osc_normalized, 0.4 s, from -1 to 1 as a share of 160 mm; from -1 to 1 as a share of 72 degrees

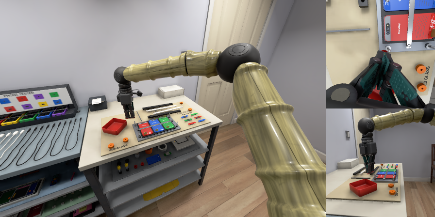R 746 161 90, 0 -1 -100, -100 -2 0, 0. Camera 141 -5 474, 87 -4 -50, -5 -100 0

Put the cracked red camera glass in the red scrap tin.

[-0.023, 0.385, -0.137, 0.000, 0.005, -0.247, 1.00]
